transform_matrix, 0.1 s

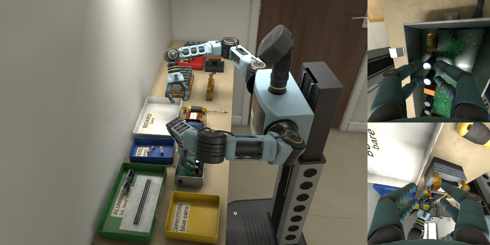R 432 -314 142, -11 56 -82, -98 -19 0, 46, tips 18 -31 131, 19 31 131, -19 31 131, -19 -31 131. L 368 43 43, -34 7 -94, 92 -17 -34, 25, tips 19 21 131, 19 -20 131, -19 -20 131, -19 20 131. Base. Camera 413 996 1069, 0 -77 -64, -100 4 -5
right matrix: 0.162 -0.981 -0.108 0.432 -0.803 -0.195 0.564 -0.314 -0.574 -0.005 -0.819 0.142; gripper: 0.046; thumb: 0.018 -0.031 0.131; index: 0.019 0.031 0.131; middle: -0.019 0.031 0.131; ring: -0.019 -0.031 0.131
left matrix: 0.184 0.924 -0.336 0.368 0.983 -0.171 0.067 0.043 0.005 -0.342 -0.940 0.043; gripper: 0.025; thumb: 0.019 0.021 0.131; index: 0.019 -0.020 0.131; middle: -0.019 -0.020 0.131; ring: -0.019 0.020 0.131
base: 0.000 0.000 0.000

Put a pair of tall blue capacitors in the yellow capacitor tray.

right matrix: 0.162 -0.981 -0.108 0.432 -0.803 -0.195 0.563 -0.314 -0.573 -0.004 -0.820 0.142; index: 0.019 0.031 0.132
left matrix: 0.183 0.924 -0.335 0.369 0.983 -0.171 0.067 0.043 0.004 -0.342 -0.940 0.042; gripper: 0.016; thumb: 0.019 0.016 0.131; index: 0.019 -0.015 0.131; middle: -0.019 -0.015 0.131; ring: -0.019 0.015 0.131
